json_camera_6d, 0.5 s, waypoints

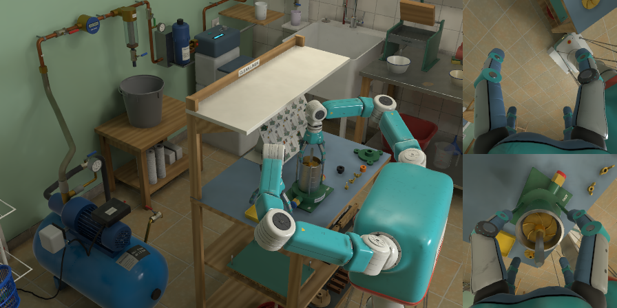R 338 5 2314, 0 83 55, 62 43 -65, 107, tips 0 -60 123, 60 0 123, 0 60 123, -60 0 123. L 134 181 1866, 0 84 55, 47 -48 74, 126, tips 0 73 123, 73 0 123, 0 -73 123, -73 0 123. Base. Camera 1486, 0 -84 -55
{"right": {"position": [0.338, 0.005, 2.314], "rotation": [0.785, -0.342, 0.517, 0.620, 0.434, -0.654], "gripper": 0.107, "thumb": [0.000, -0.060, 0.123], "index": [0.060, 0.000, 0.123], "middle": [0.000, 0.060, 0.123], "ring": [-0.060, 0.000, 0.123]}, "left": {"position": [0.134, 0.181, 1.866], "rotation": [-0.882, -0.258, 0.395, 0.472, -0.483, 0.738], "gripper": 0.126, "thumb": [0.000, 0.073, 0.123], "index": [0.073, 0.000, 0.123], "middle": [0.000, -0.073, 0.123], "ring": [-0.073, 0.000, 0.123]}, "base": [0.000, 0.000, 0.000]}

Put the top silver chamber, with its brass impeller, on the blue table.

{"right": {"position": [0.338, 0.031, 2.331], "rotation": [0.785, -0.334, 0.521, 0.619, 0.430, -0.657], "gripper": 0.094, "thumb": [0.000, -0.055, 0.123], "index": [0.049, 0.000, 0.123], "middle": [0.000, 0.052, 0.123], "ring": [-0.049, 0.000, 0.123]}, "left": {"position": [0.134, 0.181, 1.866], "rotation": [-0.882, -0.255, 0.397, 0.472, -0.482, 0.738], "gripper": 0.126, "thumb": [0.000, 0.073, 0.123], "index": [0.073, 0.000, 0.123], "middle": [0.000, -0.073, 0.123], "ring": [-0.073, 0.000, 0.123]}, "base": [-0.001, 0.000, 0.000]}
